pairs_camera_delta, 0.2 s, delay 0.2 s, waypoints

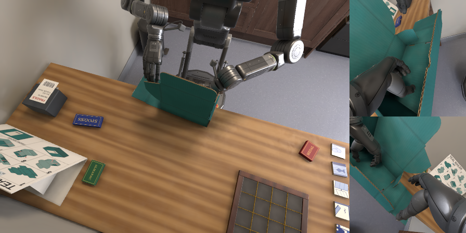R -76 -201 811, -3 53 85, -14 84 -53, 96, tips 15 -12 123, 21 106 124, 4 106 125, -12 107 122, -27 101 104. L 101 -51 850, -1 41 91, 95 -27 14, 36, tips 16 -20 124, 21 -70 125, 4 -71 125, -13 -73 122, -27 -75 109. Base. Camera 1590, 1 -41 -91

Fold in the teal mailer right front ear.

R: position x=+0 y=+12 z=+27 rotation rx=-0.2 ry=+2.9 rz=+6.6 thumb thumb_x=+0 thumb_y=+0 thumb_z=+0 index index_x=+0 index_y=+0 index_z=+0 middle middle_x=+0 middle_y=+0 middle_z=+0 ring ring_x=+0 ring_y=+0 ring_z=-1 little little_x=-1 little_y=+3 little_z=-2 | L: position x=+2 y=+4 z=+14 rotation rx=-0.1 ry=-0.7 rz=+0.3 grip=-15 thumb thumb_x=+0 thumb_y=-5 thumb_z=+0 index index_x=+0 index_y=+1 index_z=+0 middle middle_x=+0 middle_y=-1 middle_z=+0 ring ring_x=+0 ring_y=+0 ring_z=+0 little little_x=+0 little_y=+0 little_z=+1 | base forward=+0 left=+0 turn_left=+0.0
